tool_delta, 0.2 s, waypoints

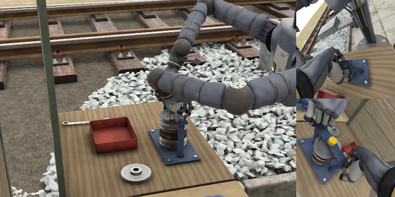R 71 764 1621, 1 100 1, -74 1 -68, 19, tips 17 23 106, 17 71 108, 6 43 74, -10 40 66, -21 39 60. L 118 763 1438, 0 100 1, -74 1 -67, 18, tips 16 -24 106, 17 -70 107, 6 -43 74, -10 -40 66, -22 -39 60. Base. Camera 929, 0 42 91, 100 1 0

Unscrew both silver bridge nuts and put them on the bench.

R498499499499500577500t501500500i500501500m500500500r500501499l500500500 L501498500500500576501t501502500i501500500m500500500r500500500l500499500 B500500500
